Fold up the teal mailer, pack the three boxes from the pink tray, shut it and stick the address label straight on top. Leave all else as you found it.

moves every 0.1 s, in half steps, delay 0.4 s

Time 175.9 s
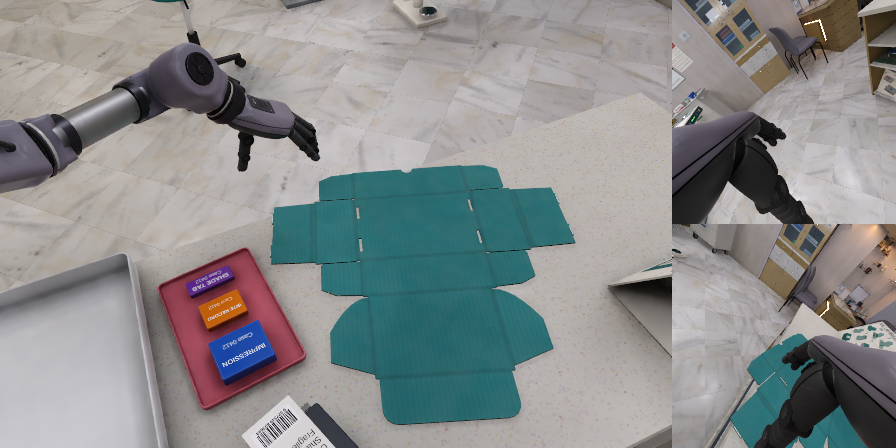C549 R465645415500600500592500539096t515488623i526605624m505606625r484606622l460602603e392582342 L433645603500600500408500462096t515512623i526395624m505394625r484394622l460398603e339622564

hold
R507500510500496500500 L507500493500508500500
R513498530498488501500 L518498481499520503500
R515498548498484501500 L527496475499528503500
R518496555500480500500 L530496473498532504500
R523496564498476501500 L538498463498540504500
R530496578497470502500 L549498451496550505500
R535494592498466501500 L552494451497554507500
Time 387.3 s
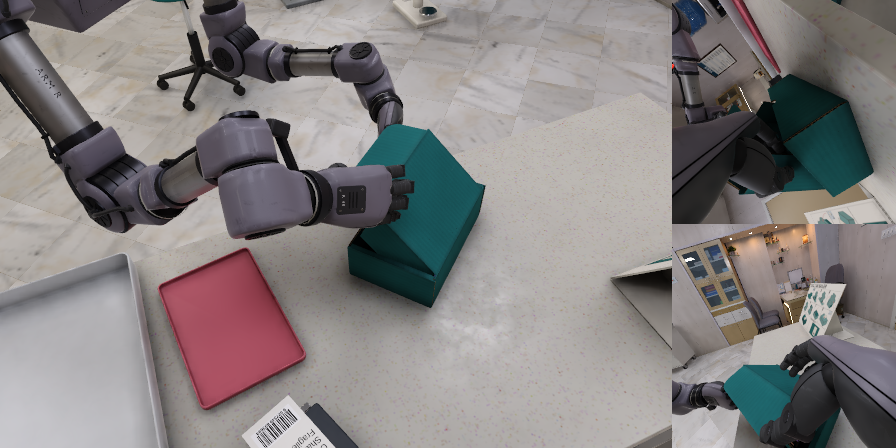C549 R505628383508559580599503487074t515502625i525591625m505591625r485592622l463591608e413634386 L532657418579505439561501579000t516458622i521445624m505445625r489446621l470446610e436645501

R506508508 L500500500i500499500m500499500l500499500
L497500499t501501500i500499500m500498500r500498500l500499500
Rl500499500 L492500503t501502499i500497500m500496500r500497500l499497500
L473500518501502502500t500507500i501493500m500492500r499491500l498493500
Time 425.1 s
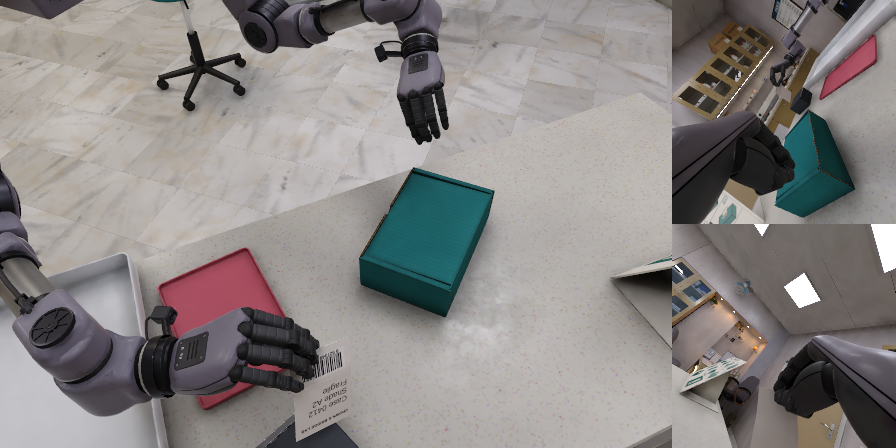C549 R486630319589545504545411505000t515543623i521552624m505551625r489548621l472548609e372621366 L530648425523586454531539587000t515459624i521449625m505450625r489449622l471448610e457630499

R533504586500484486500 L512494461498500501500
R534504583499484484500 L513496462498500501500
R534504583497486485500 L513496462497500502500
R535506585497486485500 L511494462
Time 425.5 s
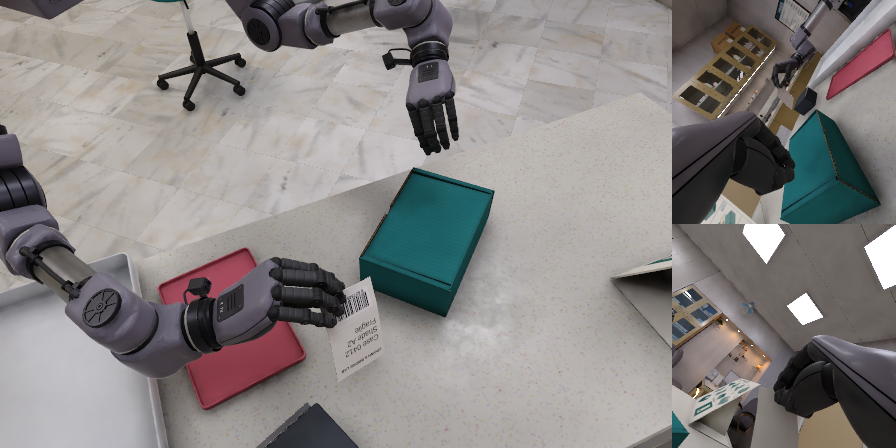C549 R493630336592536512535407510000t515543623i521552624m505551625r489548621l472548609e375625371 L532647418522585453530540586000t515459624i521449625m505450625r489449622l471448610e459627494

R535508585498486487500 L512494463498500501500
R535512585498484487500 L512494461498500501500
R535514585497484485500 L512494461498500501500
R535516585497486485500 L512494461498502501500
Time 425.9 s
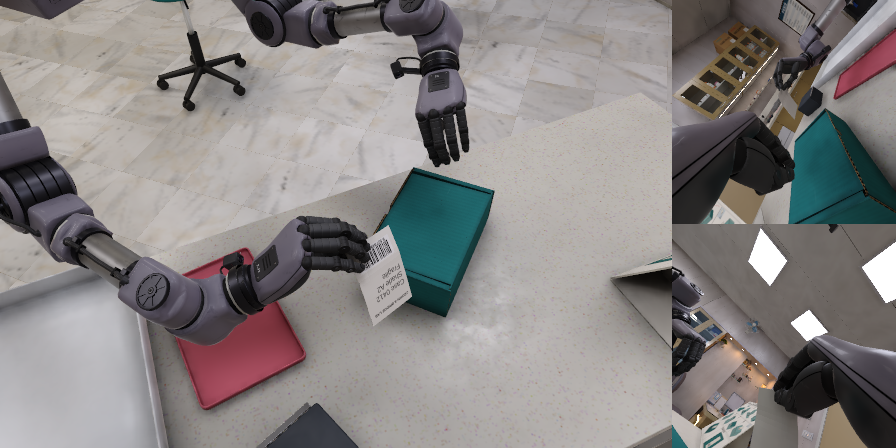C549 R501631357594525523522404515000t515543623i521552624m505551625r489548621l472548609e384630381 L535646408520585451530542586000t515459624i521449625m505450625r489449622l471448610e464620487

R530514578498486487500 L511496466498500501500
R519510550 L507496478498500501500
hold
R497502499
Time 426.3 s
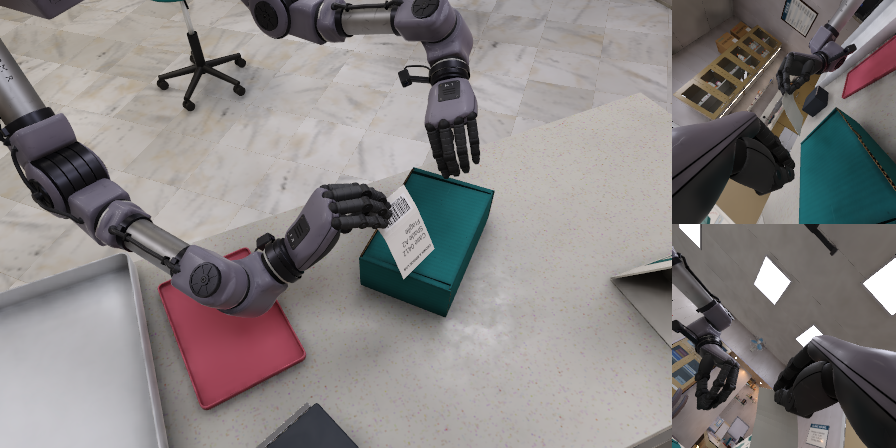C549 R508633373594516531511402518000t515543623i521552624m505551625r489548621l472548609e391630387 L537645401519585450530543585000t515459624i521449625m505450625r489449622l471448610e467614483

hold
hold
hold
L503498501
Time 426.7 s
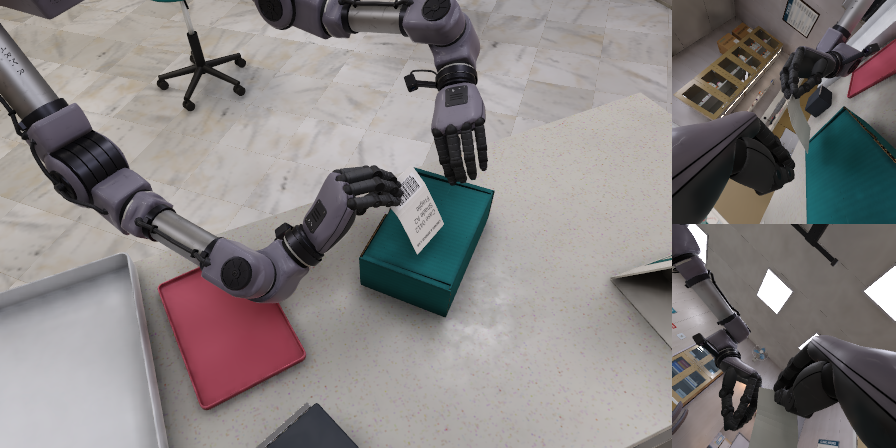C549 R511634382593512536505402519000t515543623i521552624m505551625r489548621l472548609e398629391 L539645397518584449530544585000t515459624i521449625m505450625r489449622l471448610e470608480

hold
hold
hold
hold
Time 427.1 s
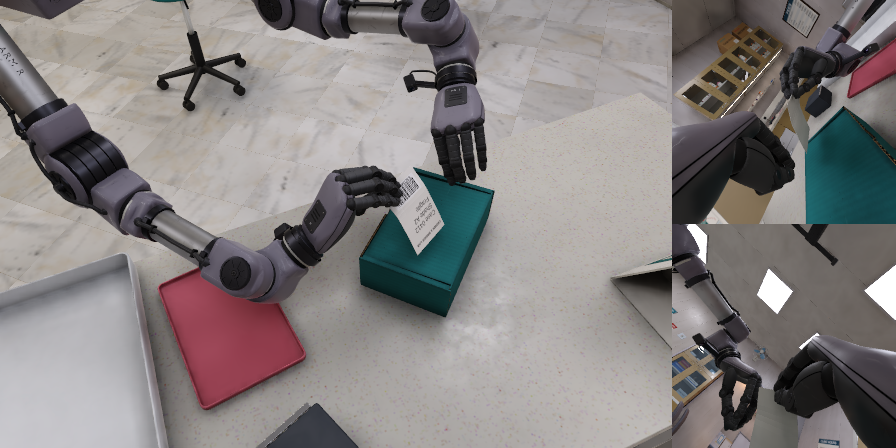C549 R511634382593512536506402519000t515543623i521552624m505551625r489548621l472548609e398629391 L539644397518584449530544585000t515459624i521449625m505450625r489449622l471448610e470608480

B501496504
B504484516
L501500497 B507469531
R500498493 B510457544
B512450550
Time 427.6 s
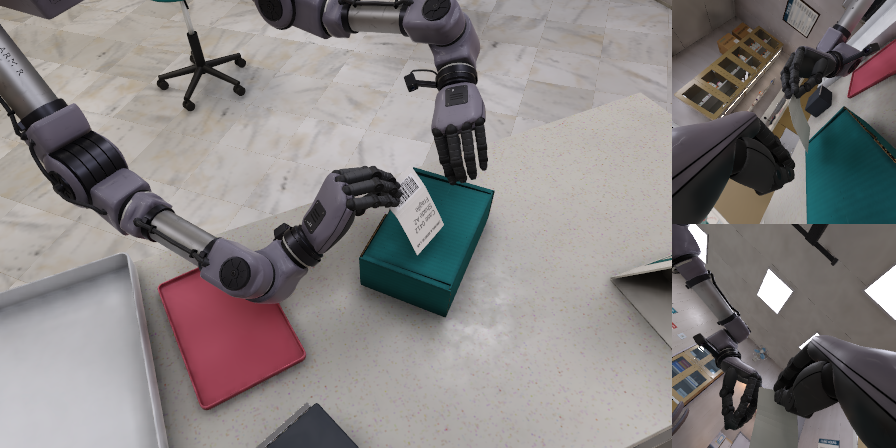C549 R511635382593512536506402519000t515543623i521552624m505551625r489548621l472548609e398629391 L539644397518584449530544585000t515459624i521449625m505450625r489449622l471448610e470608480

B513449551
B510457543
B507469532
B503485516
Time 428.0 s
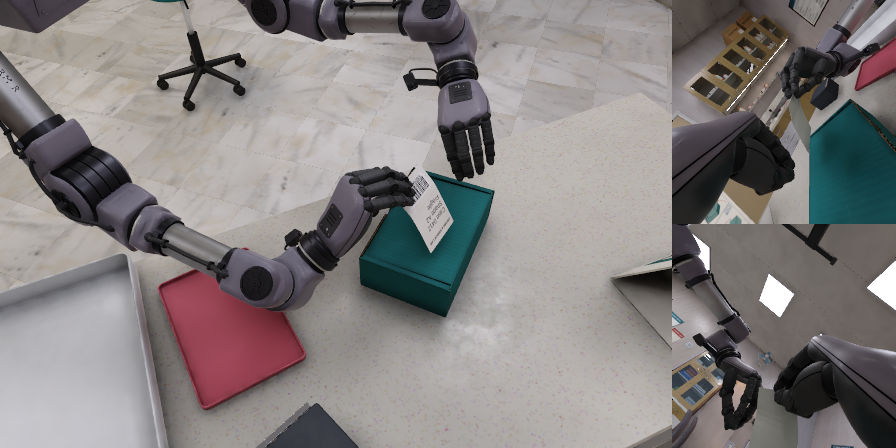C549 R517635382588512547503402519000t515543623i521552624m505551625r489548621l472548609e404629377 L543644400524584452519544588000t515459624i521449625m505450625r489449622l471448610e465608474

hold
hold
hold
hold
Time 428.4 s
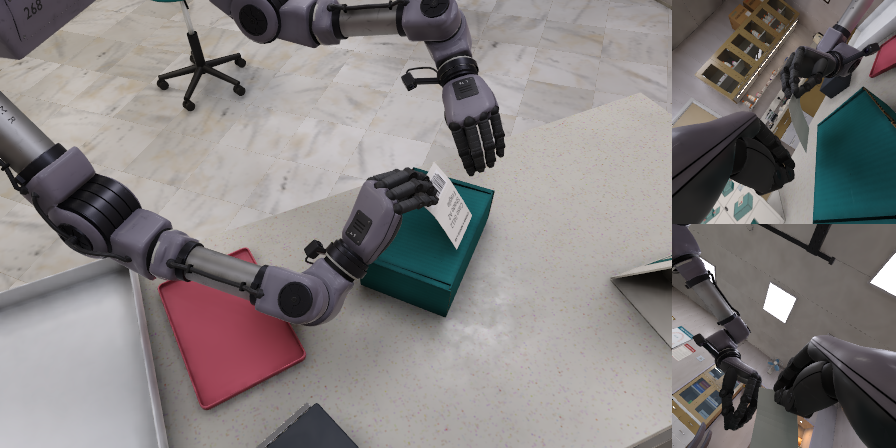C549 R522634381583512555501402520000t515543623i521552624m505551625r489548621l472548609e410629367 L547644402529584454511544589000t515459624i521449625m505450625r489449622l471448610e462608469

hold
hold
hold
R500516500
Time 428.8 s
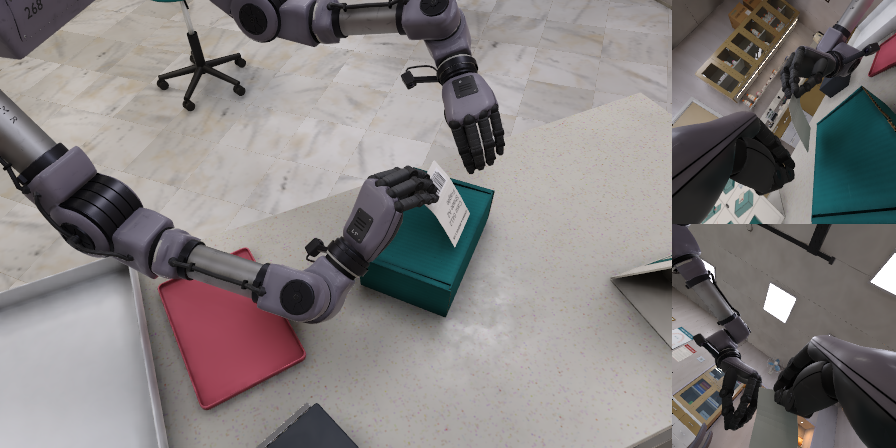C549 R522634382583512555501402519000t515543623i521552624m505551625r489548621l472548609e410629367 L547644403529584455511544589000t515459624i521449625m505450625r489449622l471448610e462608469

R502530499
R499534503
R496530505
R488528508
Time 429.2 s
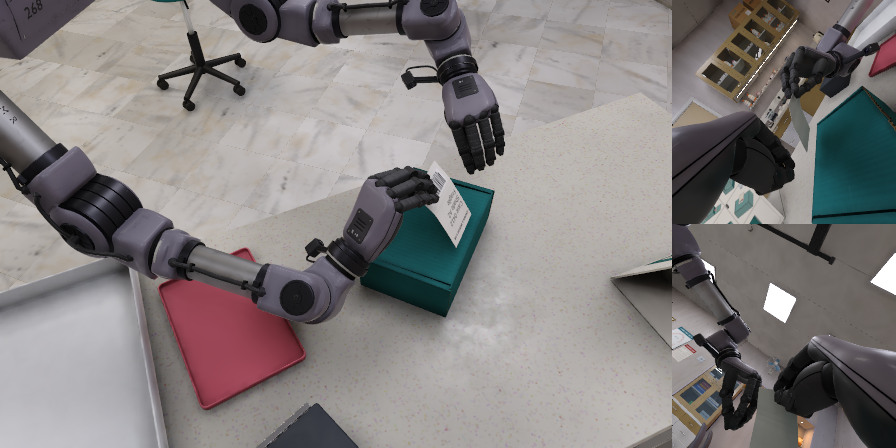C549 R522636382583512555501402519000t515543623i521552624m505551625r489548621l472548609e411629367 L547644403529584455511544589000t515459624i521449625m505450625r489449622l471448610e462608469

R482520509501498504500
R479518509503498508500
R483522507505500511500
R487522506508500516500
